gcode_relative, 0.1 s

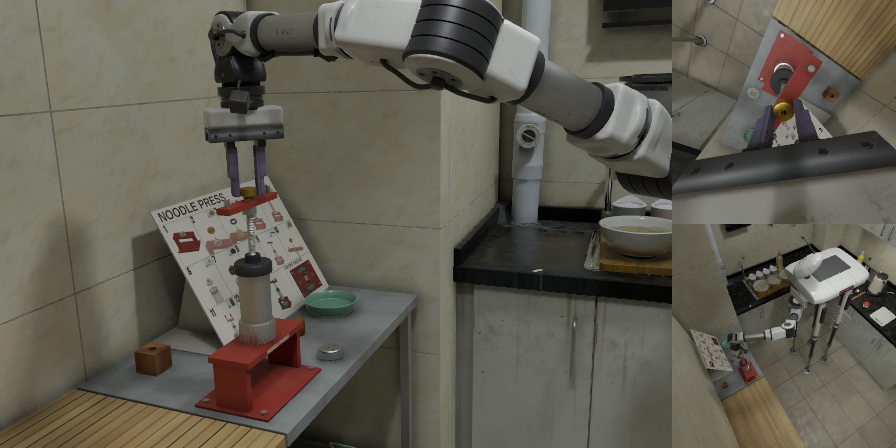R 813 124 333, 0 0 -100, 72 69 0, 26. Base. Camera 276 956 501, 41 -88 -23, -91 -42 -4

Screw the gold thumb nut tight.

G91 G1 X0.0 Y0.0 Z0.0 A0.0 B0.0 C-6.0 S19.0
